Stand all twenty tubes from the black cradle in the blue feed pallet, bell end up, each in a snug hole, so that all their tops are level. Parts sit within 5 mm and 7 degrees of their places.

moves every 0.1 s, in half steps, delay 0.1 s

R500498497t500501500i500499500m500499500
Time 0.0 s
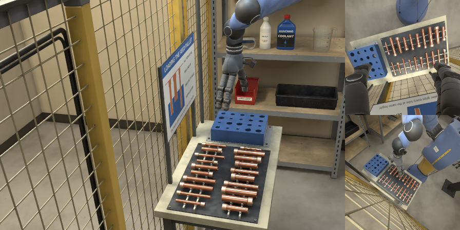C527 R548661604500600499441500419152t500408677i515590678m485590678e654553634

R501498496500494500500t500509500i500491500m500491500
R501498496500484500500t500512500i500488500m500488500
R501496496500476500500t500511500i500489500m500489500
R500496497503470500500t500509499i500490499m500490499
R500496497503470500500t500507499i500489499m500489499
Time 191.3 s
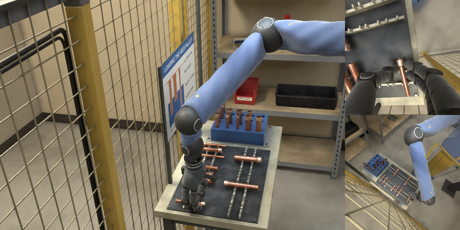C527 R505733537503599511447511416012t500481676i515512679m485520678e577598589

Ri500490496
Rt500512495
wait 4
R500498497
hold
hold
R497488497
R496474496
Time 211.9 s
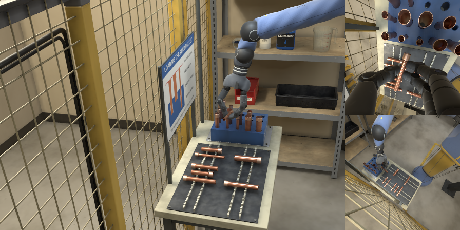C527 R548695637472595484592522467007t500484676i515517677m485510678e678585643

R537478531442596501500e596546502
R534478534438592500500e588542496
R534484534432590497500e583544490
R534486537428586495500e577542487
R534492537424582494500e566540492
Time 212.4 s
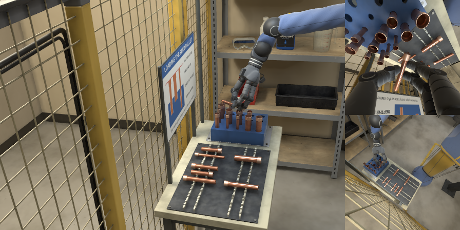C527 R557689646451582470530484406007t500484676i515517677m485510678e703595642

R531496537423576492500
R529500535420570489500
R529500538416566487500
R527506538414560486500
R524508538413554485500
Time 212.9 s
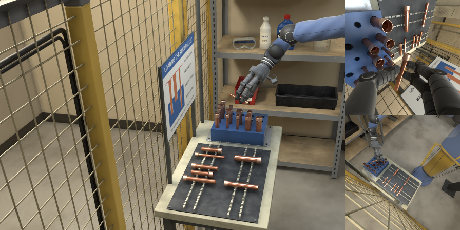C527 R564687656434561457468425442007t500484676i515517677m485510678e718604639

R518510535416546485500
R515514532421538485500
R511518527424534485500
R506520527424528485500
R503524527423524486500
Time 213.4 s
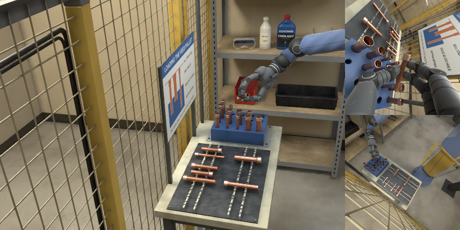C527 R569690666422537449446419523007t500484676i515517677m485510678e722617637

R499528525424520488500
R496534522427516488500
R492536518433512488500
R491538511447508492500
R491534502468504497500
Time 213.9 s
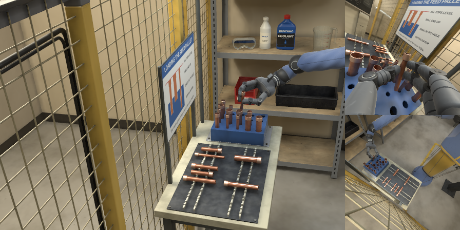C527 R569697674417512445445461574007t500484676i515517677m485510678e714637634

R496530498486502499500
R499520496
R500510494500500500500
hold
hold
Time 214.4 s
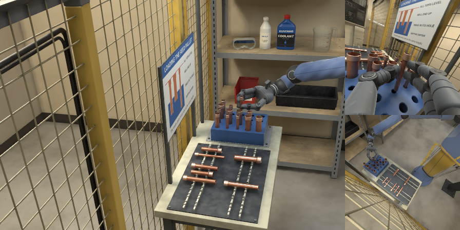C527 R568704675416505445446474580007t500484676i515517677m485510678e708645632

hold
hold
R502498496496500498500
R502500496493500498500
R499504496494500497500
R499504496
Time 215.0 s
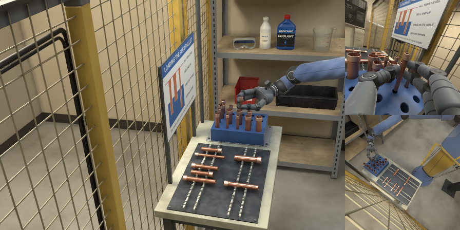C527 R568705675417504445446477581007t500484676i515517677m485510678e707645632

R502504496
R502506496
R502506496
R499504496
hold
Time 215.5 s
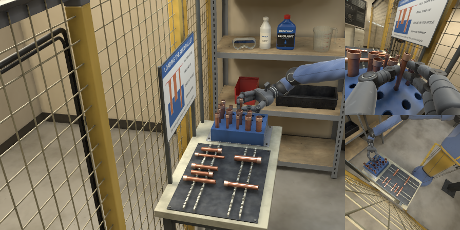C527 R568708675417505445446478581007t500484676i515517677m485510678e706646631

hold
R502496496
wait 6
R500504494
R500512494
R502522496i500489496m500484493
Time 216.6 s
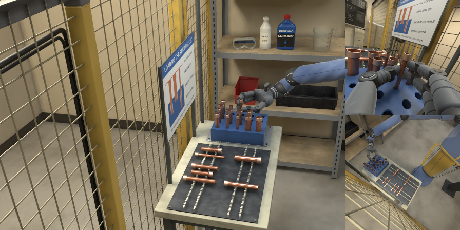C527 R568708675417505445446478581007t500484676i515517677m485510678e705646631

R503526497
R502526496
R500520497
R500512497
R500506494
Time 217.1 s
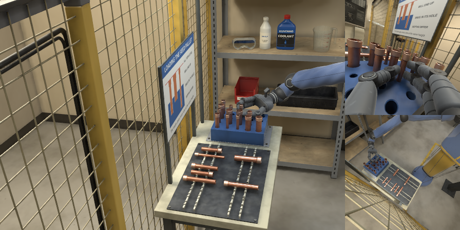C527 R568716675417505445446478581007t500484676i515517677m485510678e702649631

R502502496
hold
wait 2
Rt500509497i500494498m500492497
Rt500499500i500499500m500499500
Rt500498500i500502500m500501500
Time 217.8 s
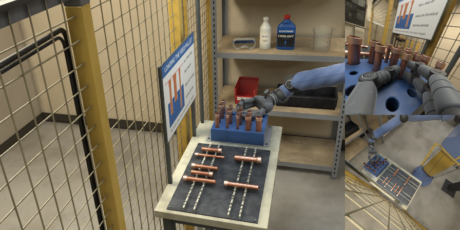C527 R568717675417505445446478581008t500483677i515518678m485510678e701650630

Rt500498500i500503500m500503500
Rt500497500i500504500m500504500
Rt500493499i500508500m500512499
Ri500506500
Rt500496500i500502500
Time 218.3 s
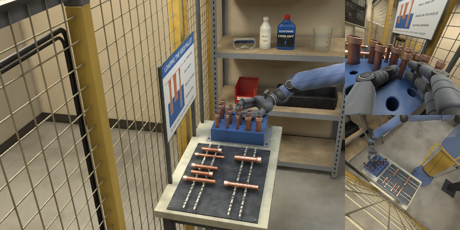C527 R568717675417505445446478581021t500477676i515524678m485518678e701650631

hold
hold
R507496499
R517494506
R529486514
R537478520
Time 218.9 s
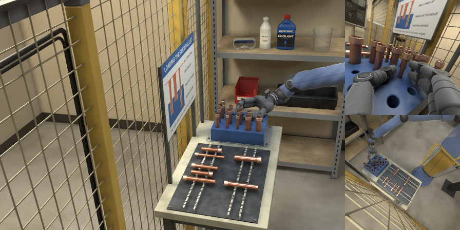C527 R569717676417505445446478581027t500475677i515524678m485524678e702649631

R536464519511500503500
R531450513527500508500
R521436500547498514500e553438514
R511428485568496519500e566418516
R497424470582492522500
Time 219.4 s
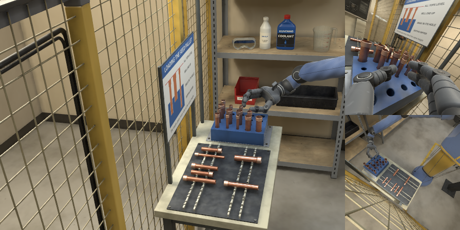C527 R577708680416510446447460575027t500475677i515524678m485524678e712640633

R487432455591486523500
R478440449595482522500
R474452445591478520500
R472462442587476518500
R466468436587470516500
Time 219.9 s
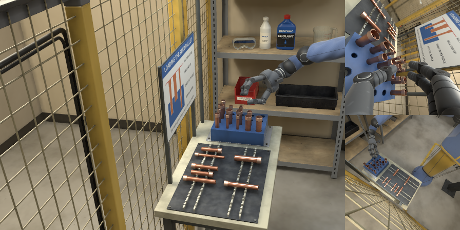C527 R573692669418534454456411513027t500475677i515524678m485524678e727616636

R462474429591464514500
R457478420596456513500
R453484416596450510500
R449486411597444509500
R446492408596438505500e443478517
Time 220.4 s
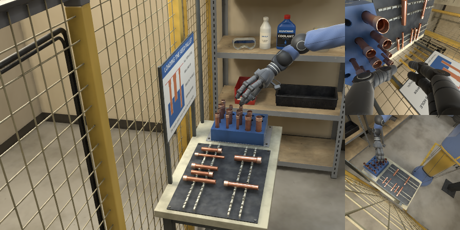C527 R563687651425557466480432430027t500475677i515524678m485524678e726606637

R445496407595434500500e424474520
R441500402592428497500
R441504402587424494500
R438508399583418490500
R440512401579416485500e354470511
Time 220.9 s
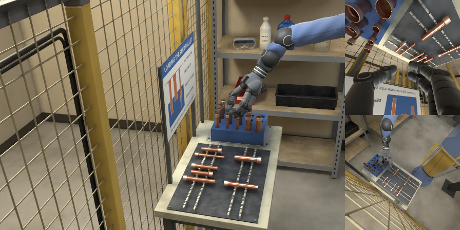C527 R548689627440578483537508408027t500475677i515524678m485524678e707600642

R438512402573416482500
R441514408566418480500
R443518414556422479500
R447518418551426475500
R450520421545428472500
